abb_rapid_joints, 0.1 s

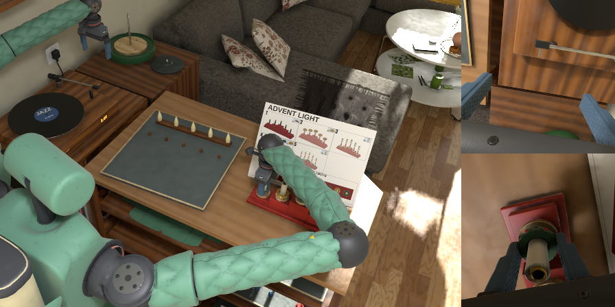R joints 107 54 -113 108 -83 79 -41, 746 -301 66, 0 0 -100, 100 4 0, 43. L joints 110 57 -97 76 98 -102 20, 860 545 290, 0 0 -100, 0 100 0, 110. Torso joints 494. Camera -398 -708 1361, 66 32 -69, 49 -87 6
T_ROB_R: MoveAbsJ [107.5,54.4,-112.8,108.5,-83.3,78.7,-40.6], vmax, fine, tool0;
T_ROB_R: g_MoveTo 43.3;
T_ROB_L: MoveAbsJ [110.5,56.8,-97.0,76.3,98.4,-102.1,19.8], vmax, fine, tool0;
T_ROB_L: g_MoveTo 110.0;
Set_torso [494.0];

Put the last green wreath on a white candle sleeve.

T_ROB_R: MoveAbsJ [107.0,54.4,-112.9,108.6,-84.0,78.2,-40.4], vmax, fine, tool0;
T_ROB_R: g_MoveTo 33.6;
